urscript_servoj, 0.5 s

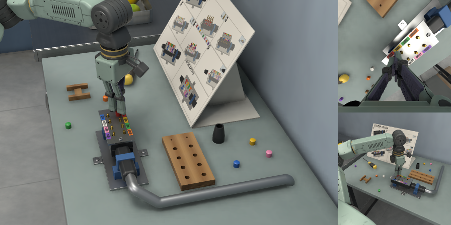R joints -59 114 73 105 63 99 -7, 668 6 100, 1 0 -100, -69 -72 0, 0. Torso joints 582. Camera 521 -1103 905, 19 78 -60, 97 -24 0
servoj([-1.0309, 1.9814, 1.2803, 1.8269, 1.0966, 1.7210, -0.1279])
rq_move(255)
set_torso([0.582])

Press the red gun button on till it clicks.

servoj([-1.0240, 1.9882, 1.2785, 1.8103, 1.0876, 1.7322, -0.1229])
rq_move(223)
set_torso([0.581])
